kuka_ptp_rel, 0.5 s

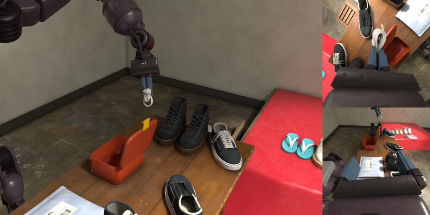R joints 38 44 -2 129 106 -59 114, 558 -123 852, 5 99 -15, 98 -1 22, 94. L joints 95 122 -89 114 -47 30 -76, 606 491 826, 39 -38 -84, -86 -47 -19, 5. Torso joints 70. Camera 1131 -380 1262, -42 79 -44, 87 49 5

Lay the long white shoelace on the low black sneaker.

L: PTP_REL {A1 0.43, A2 -15.00, A3 -0.16, A4 -13.25, A5 13.66, A6 -6.62, A7 1.30}
L: GRIP(0.0)
